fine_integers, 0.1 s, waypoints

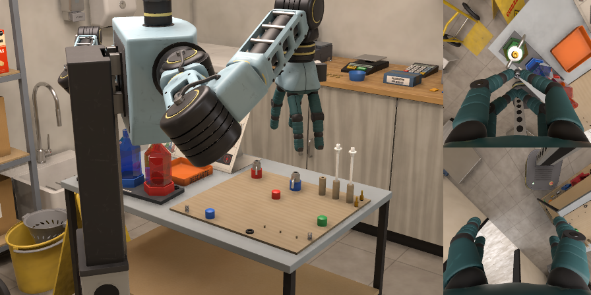R 240 -339 485, 0 0 -100, 0 100 0, 112, tips 19 -66 131, 19 66 131, -19 66 131, -19 -66 131. L -65 700 294, 2 8 -100, 99 -13 1, 6, tips 18 11 131, 19 -11 132, -19 -6 130, -19 6 130. Base. Camera -155 -1362 839, 23 92 -33, 97 -25 -1
23998,-33907,48499,-5,-31411,-5,11170,1857,-6587,13115,1857,6573,13120,-1857,6573,13120,-1857,-6572,13121,-6500,70010,29428,-23210,-20379,-1043,640,1830,1121,13084,1857,-1139,13160,-1857,-579,12992,-1857,586,12986,0,0,0

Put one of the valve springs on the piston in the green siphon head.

24059,-33923,48485,-6,-31407,-4,11170,1858,-6583,13117,1857,6567,13123,-1857,6567,13123,-1857,-6567,13123,-6956,70191,29507,-23136,-20337,-992,0,1834,299,12724,1857,207,12571,-1857,281,12565,-1857,-275,12558,17,55,0
